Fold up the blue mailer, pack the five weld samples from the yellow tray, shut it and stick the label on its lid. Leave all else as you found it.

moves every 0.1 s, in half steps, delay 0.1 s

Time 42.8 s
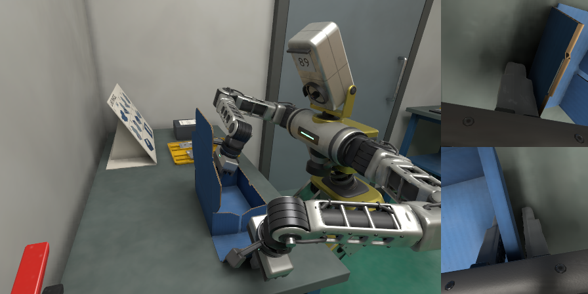C523 R493615434459591500477490597019e505555505 L521617354489591540475458587000e599568333

L496488513498500500500e498486502
L497472506494500499500e494480503
L496456513488500498500
L492450519485500496510
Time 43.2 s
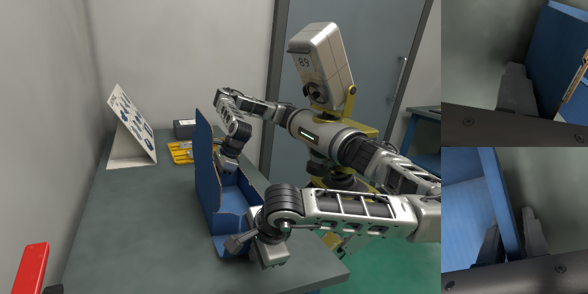C523 R493615434459591500477490597019e505556505 L520612357489592537474462589000e598566334

L491448523483500496500
L492450529483502496522
L490458534485502496500
L489468540487500494523
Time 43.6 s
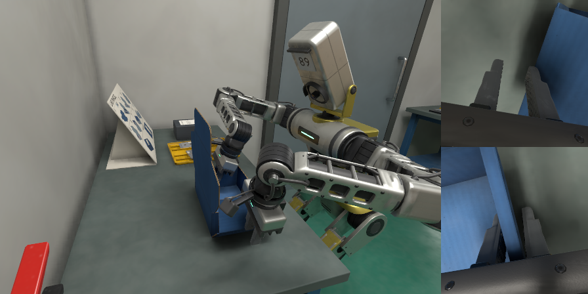C523 R493615434459591500477490597019e505555505 L518601362492597524474475593027e593560335

L487474542489500495500
L485484544492500497514
L485494544e476480515
L487506544498500500497
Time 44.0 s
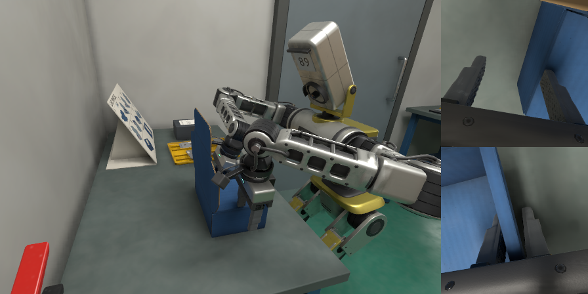C523 R493615434459591500477490597019e505555505 L516596371495598517473482595064e586555339

L488514536
L491522527500500500481
L491522527498500498500
L491522525492500497500
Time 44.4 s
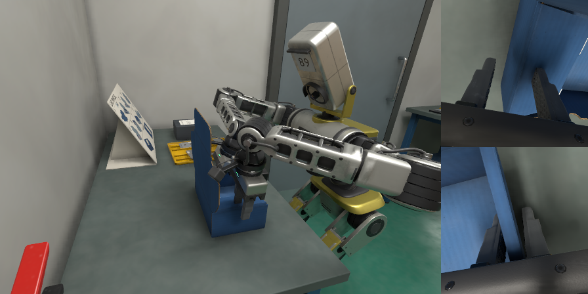C523 R493615434459591500477490597019e505555505 L513598379495599516473483595043e582554341

L490528517483500506500
L491536507478500517494
L488542498475498527500
L483546490474496534489
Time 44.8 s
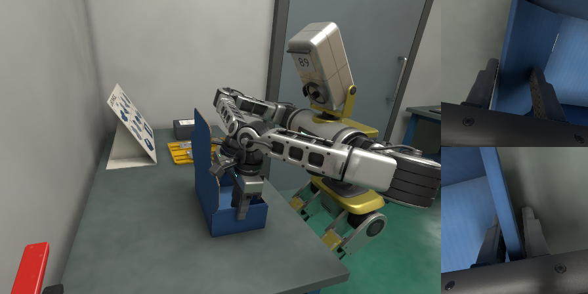C523 R493615434459591500477490597019e505556505 L512604382487599503473493596037e579553342

L482544484478498537500
L484540482484498534497e524514485
L491530477486496520500
L499516476484494504500
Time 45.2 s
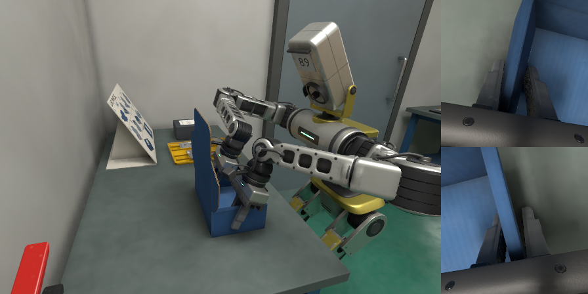C523 R493615434459591500477489597019e505555504 L508612380463592488472501596025e583555340

L503508475485492496500
L503508475487492496500
L502514482490496497500
L500520486
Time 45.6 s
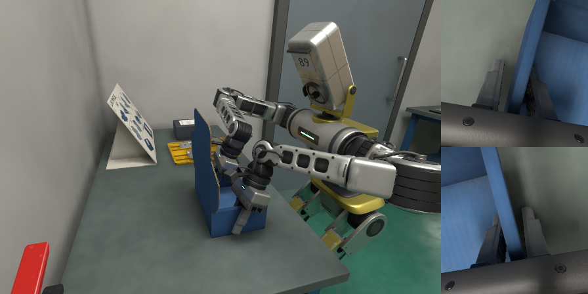C523 R493615434459591501478489597019e505555504 L509613377463591479469509594025e582555340

L501526490
L501532490
L501538490
L499540492
